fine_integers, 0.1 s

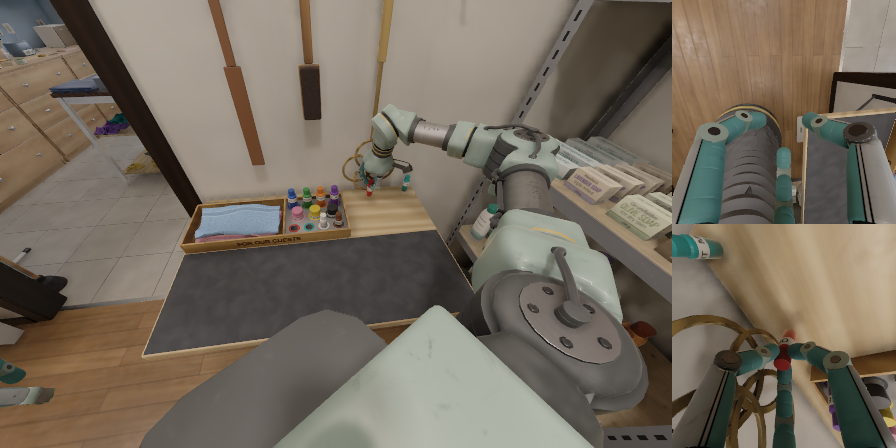R 538 -521 88, 27 -15 -95, -1 99 -15, 14, tips 0 -15 146, 12 7 146, -14 9 146. L 390 301 145, 18 1 -98, 98 1 18, 48, tips 0 32 147, 27 -16 147, -28 -16 147. Base. Head -36 46. Camera 90 -48 545, 56 -40 -72, -58 -81 0
53794,-52109,8803,-462,28578,-2197,1394,0,-1459,14623,1205,669,14594,-1404,873,14632,38960,30052,14515,21197,21396,1985,4785,0,3174,14656,2742,-1571,14689,-2796,-1645,14708,0,0,0,-6209,8001

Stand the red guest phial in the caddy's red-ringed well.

53829,-51740,11205,-466,28581,-2200,44,0,-598,14221,362,227,14122,-404,74,14033,38956,30067,14512,21188,21390,1966,4801,0,3190,14657,2737,-1555,14695,-2718,-1584,14697,-7,-6,5,-6206,8001
